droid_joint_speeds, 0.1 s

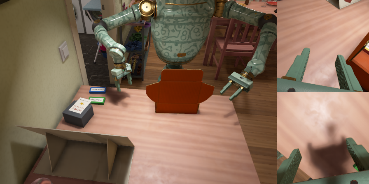R joints 43 75 -47 107 104 -89 10, 432 -404 122, 14 12 -98, 69 -73 1, 81. L joints 99 35 -125 76 2 24 74, 626 110 173, 40 -77 -51, -89 -46 0, 46. Torso joints 352. Base. Camera 1371 -395 826, -78 6 -63, 8 100 -1

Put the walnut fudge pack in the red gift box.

[-0.14, 0.24, 0.13, -0.55, 0.43, 0.06, -1.51, 0.27, 0.00, 0.00, 0.00, 0.00, 0.00, 0.00, 0.00, 0.58, 0.000, 0.000, 0.000, 0.00]
